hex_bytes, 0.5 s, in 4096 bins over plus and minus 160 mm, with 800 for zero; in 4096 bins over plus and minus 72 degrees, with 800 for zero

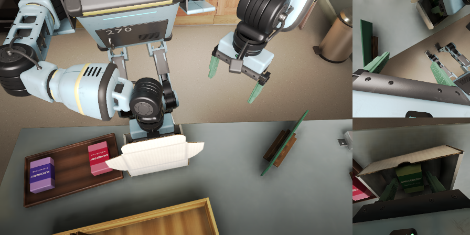R -68 638 284, 2 98 -17, 98 1 20, 72. L 135 466 382, -9 100 -4, -76 -4 65, 110. Base. Camera 1467, -1 85 52, 100 1 0

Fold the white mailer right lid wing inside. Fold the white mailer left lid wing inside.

7B56BD42A7FC8479C3B5197079D8237F680C8DAA60800800800
